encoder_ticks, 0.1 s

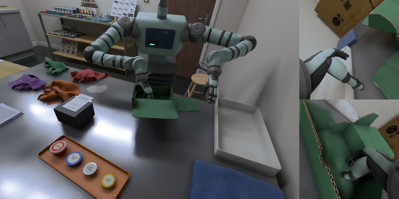R joints 65 45 -65 116 60 -82 79, 479 -41 15, 0 0 -100, 86 50 0, 30, tips 12 17 105, 18 62 106, 3 58 106. L joints 58 82 -53 126 59 -68 94, 520 256 102, 17 -9 -98, -98 0 -17, 81, tips 12 10 103, 18 -90 104, 4 -90 105. Torso joints 191. Base. Camera 1133 -25 509, -80 -1 -59, -6 100 7
2793,2559,1307,3366,2734,1121,2947,30,12,17,105,18,62,106,3,58,106,2704,2983,1441,3487,2717,1269,3116,81,12,10,103,18,-90,104,4,-90,105,191,0,0,2048

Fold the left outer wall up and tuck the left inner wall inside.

2778,2555,1300,3359,2711,1133,2943,29,16,16,106,18,58,106,3,58,106,2652,2953,1429,3486,2635,1266,3159,80,12,11,103,17,-90,103,4,-90,105,190,0,0,2048
